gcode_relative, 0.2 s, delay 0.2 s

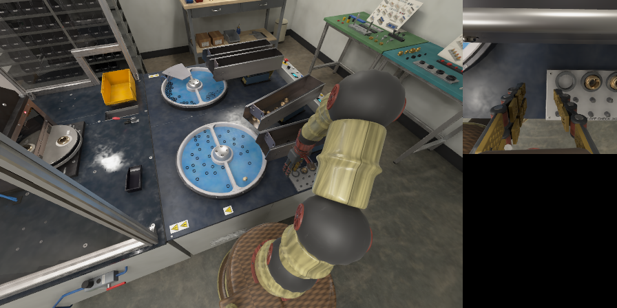R 398 -295 74, 0 -1 -100, 6 -100 1, 45. Base. Camera 45 164 902, 55 -19 -81, -33 -94 0

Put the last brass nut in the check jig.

G91 G1 X-1.0 Y45.6 Z6.0 A-0.1 B-0.1 C1.2 S45.2
